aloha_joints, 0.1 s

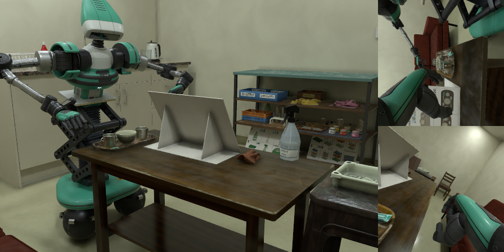R joints 105 103 -120 119 -29 -12 119, 514 -399 728, 46 17 -87, 89 -5 46, 16, tips 17 25 106, 17 69 108, 6 44 74, -10 40 66, -21 39 60. L joints 58 66 -49 107 117 -58 -119, 529 166 761, 56 -37 -74, 56 83 0, 70, tips 15 -4 125, 24 -89 126, 6 -89 126, -10 -40 66, -22 -39 59. Torso joints 119. Base. Camera 1784 -1238 1092, -62 75 -22, 77 63 0
[1.021, 1.153, -0.860, 1.864, 2.035, -1.008, -2.072, 0.73, 0.015, -0.004, 0.125, 0.024, -0.089, 0.126, 0.006, -0.089, 0.126, -0.010, -0.040, 0.066, -0.022, -0.039, 0.059, 1.838, 1.805, -2.091, 2.078, -0.503, -0.211, 2.082, 0.16, 0.017, 0.025, 0.106, 0.017, 0.069, 0.108, 0.006, 0.044, 0.074, -0.010, 0.040, 0.066, -0.021, 0.039, 0.060, 0.119, 0.000, 0.000, 0.000]

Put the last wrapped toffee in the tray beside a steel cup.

[1.021, 1.152, -0.861, 1.863, 2.035, -1.008, -2.072, 0.73, 0.015, -0.004, 0.125, 0.024, -0.090, 0.126, 0.006, -0.089, 0.126, -0.010, -0.040, 0.065, -0.021, -0.039, 0.059, 2.117, 1.927, -2.333, 2.059, -0.820, -0.186, 2.280, 0.16, 0.017, 0.025, 0.106, 0.017, 0.069, 0.108, 0.006, 0.044, 0.074, -0.010, 0.040, 0.066, -0.021, 0.039, 0.060, 0.119, 0.000, 0.000, 0.000]
